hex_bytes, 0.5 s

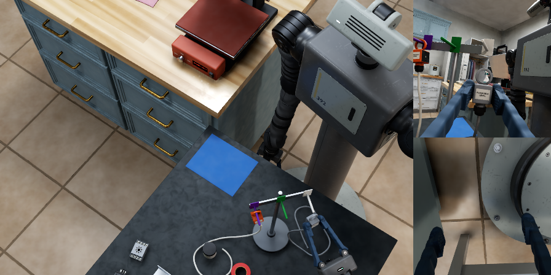R 204 2233 1071, -9 99 -8, 86 4 -51, 124. L 263 1477 533, -43 -35 83, 89 2 46, 27. Camera 2517, -2 87 48, 100 3 0

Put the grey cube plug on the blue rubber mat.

8018008008008008000005128B7ADDC3E63E8C5FF2
